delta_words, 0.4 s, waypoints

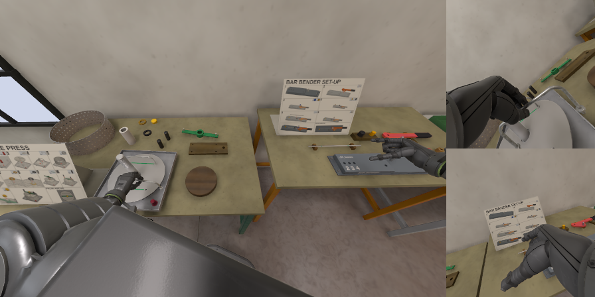R 494 381 301, -65 62 44, 56 0 83, 56, tips 13 -7 104, 13 86 105, 6 37 62, -9 34 55, -18 33 50. L -368 599 301, 3 85 53, -5 53 -85, 1, tips 12 -29 104, 20 -41 105, 5 -43 104, -8 -35 49, -18 -34 45. Base. Head 21 52. Camera 759, 0 78 62, 100 0 0

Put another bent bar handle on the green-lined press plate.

R left 1 away 1 close 1t500500500i500499500m500500500r500500500l500500500 L left 93 down 13 away 6 tipaway 0 close 1t501493498i499503499m500503499r499499499l500499499 B500500500 E499500
